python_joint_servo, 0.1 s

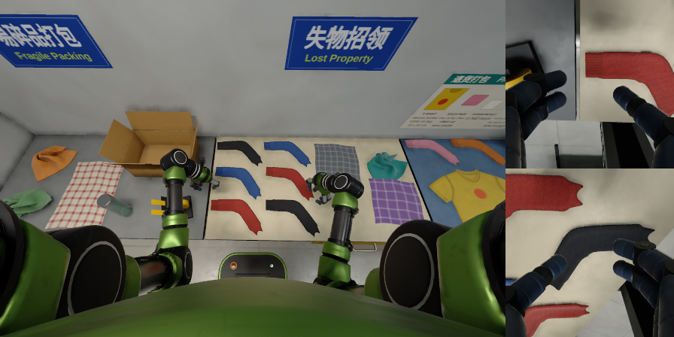R joints 19 -14 110 33 -73 122, 414 -277 983, 0 0 -100, -82 -58 0, 45, tips 0 -32 145, 12 30 147, -12 30 147. L joints 9 -1 97 40 -103 84, 449 209 983, 0 0 -100, -7 -100 0, 45, tips 0 32 146, 12 -30 147, -12 -30 147. Torso joints 840. Base. Head 0 62. Camera 97 0 1827, 47 0 -88, 0 -100 0
right.servo_j([0.338, -0.243, 1.917, 0.580, -1.271, 2.129])
right.gripper.move(0.045)
right.move_thumb(0.000, -0.032, 0.145)
right.move_index(0.012, 0.030, 0.147)
right.move_middle(-0.012, 0.030, 0.147)
left.servo_j([0.155, -0.016, 1.698, 0.696, -1.796, 1.468])
left.gripper.move(0.045)
left.move_thumb(0.000, 0.032, 0.146)
left.move_index(0.012, -0.030, 0.147)
left.move_middle(-0.012, -0.030, 0.147)
torso.move(0.840)
base.move(0.000, 0.000, 0.000)
head.move(0.000, 1.084)

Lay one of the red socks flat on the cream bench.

right.servo_j([0.336, -0.236, 1.907, 0.578, -1.270, 2.132])
right.move_thumb(0.000, -0.031, 0.145)
left.servo_j([0.153, -0.009, 1.687, 0.695, -1.793, 1.469])
left.move_index(0.012, -0.031, 0.147)
left.move_middle(-0.012, -0.031, 0.147)
base.move(0.009, -0.001, 0.000)
head.move(0.003, 1.083)
